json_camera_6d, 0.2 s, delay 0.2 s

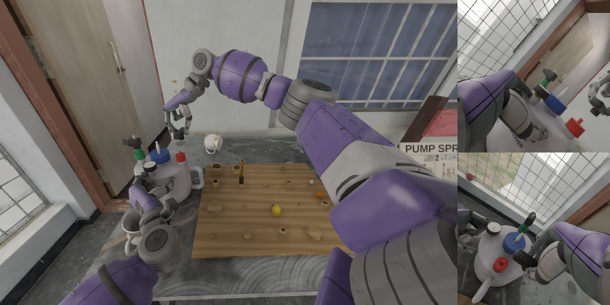R -165 -74 531, 0 86 51, -100 -2 3, 18, tips 15 30 124, 23 64 125, 5 62 125, -10 42 56. L -215 76 481, 8 -40 91, 97 23 2, 42, tips 15 -8 124, 15 -85 126, 6 -44 74, -10 -40 66. Base. Head -48 31. Camera 442, 0 -86 -51
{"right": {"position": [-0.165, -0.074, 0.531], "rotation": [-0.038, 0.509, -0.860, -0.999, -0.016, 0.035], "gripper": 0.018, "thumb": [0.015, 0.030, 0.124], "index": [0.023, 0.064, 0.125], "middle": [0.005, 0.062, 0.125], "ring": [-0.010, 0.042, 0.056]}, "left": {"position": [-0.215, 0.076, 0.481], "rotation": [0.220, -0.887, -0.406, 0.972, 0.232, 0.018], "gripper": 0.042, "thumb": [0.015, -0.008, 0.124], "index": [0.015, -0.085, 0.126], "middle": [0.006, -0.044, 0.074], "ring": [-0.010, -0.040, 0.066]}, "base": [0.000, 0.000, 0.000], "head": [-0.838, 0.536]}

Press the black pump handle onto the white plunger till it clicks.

{"right": {"position": [-0.225, -0.078, 0.487], "rotation": [-0.047, 0.508, -0.860, -0.999, -0.028, 0.039], "gripper": 0.004, "thumb": [0.017, 0.058, 0.112], "index": [0.022, 0.050, 0.120], "middle": [0.005, 0.047, 0.118], "ring": [-0.010, 0.043, 0.056]}, "left": {"position": [-0.216, 0.078, 0.482], "rotation": [0.211, -0.891, -0.402, 0.974, 0.225, 0.013], "gripper": 0.041, "thumb": [0.015, -0.008, 0.124], "index": [0.013, -0.084, 0.125], "middle": [0.006, -0.044, 0.074], "ring": [-0.010, -0.040, 0.066]}, "base": [0.000, 0.000, 0.000], "head": [-0.836, 0.535]}
